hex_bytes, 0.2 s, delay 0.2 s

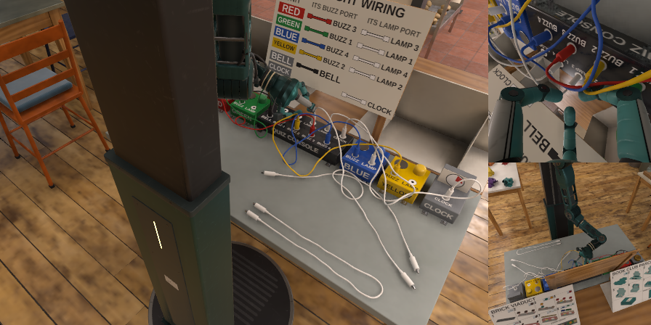R 202 677 925, 71 68 15, -49 33 81, 27, tips 0 -21 136, 21 12 137, -18 10 136. Base. Camera 781, 0 70 71, 100 -1 0

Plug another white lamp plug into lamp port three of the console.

86673276775197E874D418008008007D37E97FC800800800800800800
